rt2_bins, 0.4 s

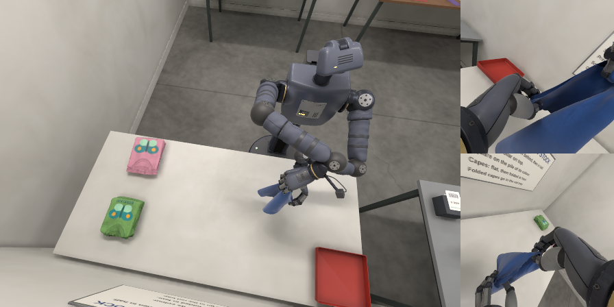R 582 -108 457, 4 -15 -99, 45 -88 15, 0, tips 16 44 123, 21 58 125, 4 57 125, -13 53 122, -27 55 110. L 591 -65 318, 71 -57 -41, -62 -78 -1, 0, tips 16 -43 121, 21 -58 124, 4 -59 124, -12 -56 122, -28 -58 109. Base. Camera 843 -304 1298, -41 -7 -91, -17 99 1

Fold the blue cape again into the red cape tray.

0 129 131 129 123 127 152 255 128 128 128 128 128 128 128 128 128 128 128 128 128 128 128 129 132 129 131 128 111 255 128 127 128 128 129 128 128 128 128 128 128 128 128 130 128 128 128 128
